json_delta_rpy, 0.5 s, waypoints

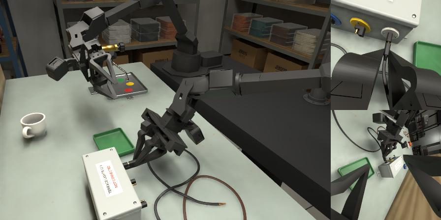R 515 -136 978, -20 87 -46, 10 48 87, 66. L 518 24 866, 63 -2 -77, -6 -100 -3, 8. Camera 681 414 1256, -43 -74 -52, -87 49 3

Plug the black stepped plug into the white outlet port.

{"right": {"position": {"x": 0.3, "y": -0.2, "z": 0.5}, "rotation": {"roll": 0.0, "pitch": -0.1, "yaw": 0.0}}, "left": {"position": {"x": 3.9, "y": 0.0, "z": 0.4}, "rotation": {"roll": -0.5, "pitch": -0.3, "yaw": -0.5}, "grip": 0.00}}
